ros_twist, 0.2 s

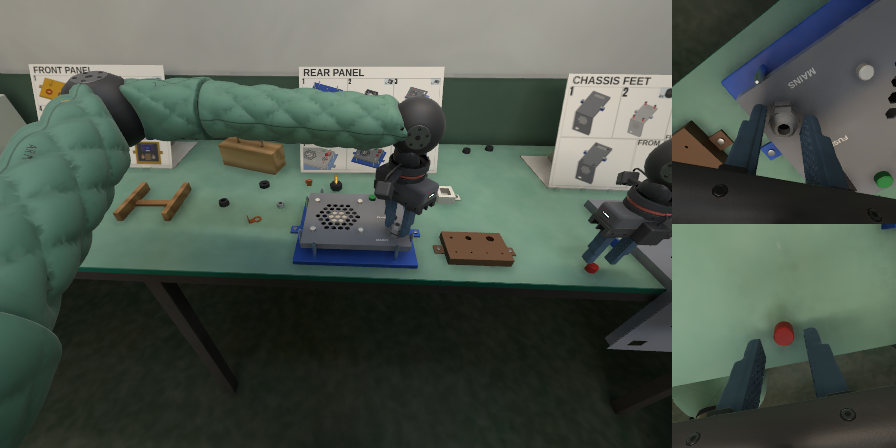R 550 -508 41, 0 0 -100, 0 -100 0, 34. L 584 -103 76, 0 0 -100, 74 68 0, 30. Base. Head 3 41. Camera 144 0 465, 75 4 -66, 5 -100 0

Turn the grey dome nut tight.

right_twist: {linear: {x: 0.000, y: 0.000, z: 0.000}, angular: {x: 0.00, y: 0.00, z: 0.00}}
right_gripper: {position: 0.034}
left_twist: {linear: {x: 0.000, y: 0.000, z: -0.003}, angular: {x: 0.00, y: 0.00, z: 1.90}}
left_gripper: {position: 0.030}
cmd_vel: {linear: {x: 0.000, y: 0.000}, angular: {z: 0.00}}
head: {pan: 0.00, tilt: 0.00}
